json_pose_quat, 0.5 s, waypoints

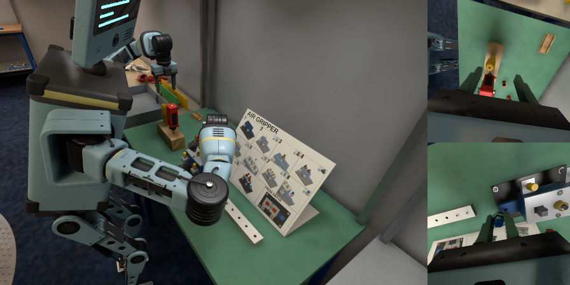R 425 -196 956, -2 0 -100, -18 98 0, 24. L 347 259 1115, 0 0 -100, 98 21 0, 69. Base. Camera 165 -822 1578, 31 75 -58, 93 -36 3
{"right": {"position": [0.425, -0.196, 0.956], "rotation": [0.009, 0.091, -0.996, 0.001], "gripper": 0.024}, "left": {"position": [0.347, 0.259, 1.115], "rotation": [0.001, -0.628, -0.778, 0.002], "gripper": 0.069}, "base": [0.000, 0.000, 0.000]}

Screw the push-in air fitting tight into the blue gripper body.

{"right": {"position": [0.421, -0.177, 0.942], "rotation": [0.009, 0.109, -0.994, 0.000], "gripper": 0.000}, "left": {"position": [0.346, 0.259, 1.116], "rotation": [0.001, -0.628, -0.779, 0.001]}}
